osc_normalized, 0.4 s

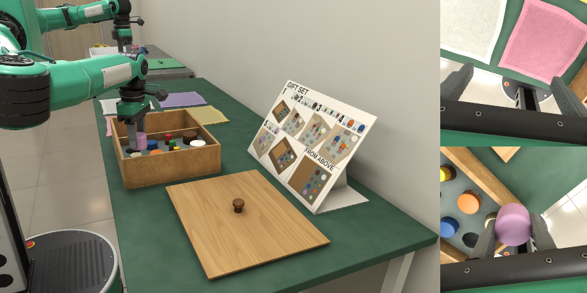R 386 -338 161, 0 0 -100, -55 -83 0, 45. L 449 329 280, 0 0 -100, 17 -99 0, 110. Base. Camera 280 -1220 544, 34 84 -42, 93 -37 1

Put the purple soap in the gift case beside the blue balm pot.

[-0.009, 0.368, 0.001, -0.001, -0.002, 0.042, 0.35, 0.000, 0.000, 0.000, 0.000, 0.000, 0.000, -1.00, 0.000, 0.000, 0.000]
